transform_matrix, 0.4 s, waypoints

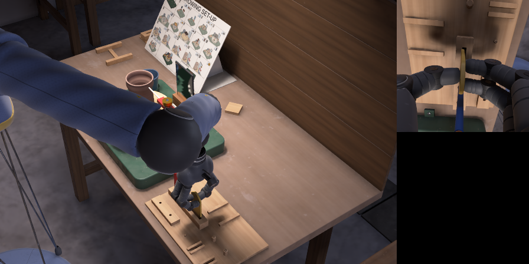R 550 -463 849, 1 0 -100, -100 -4 -1, 1, tips 0 -13 158, 15 10 160, -15 10 159. Base. Camera -58 -1430 2106, 41 64 -65, 84 -54 0
matrix: 0.036 -0.999 0.006 0.550 -0.999 -0.036 0.003 -0.463 -0.002 -0.006 -1.000 0.849; gripper: 0.001; thumb: 0.000 -0.013 0.158; index: 0.015 0.010 0.160; middle: -0.015 0.010 0.159
base: 0.000 0.000 0.000

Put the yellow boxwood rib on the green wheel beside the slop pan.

matrix: 0.035 -0.999 0.002 0.550 -0.999 -0.035 0.002 -0.459 -0.002 -0.002 -1.000 0.994; gripper: 0.000; thumb: 0.000 -0.007 0.154; index: 0.015 0.005 0.157; middle: -0.015 0.005 0.157
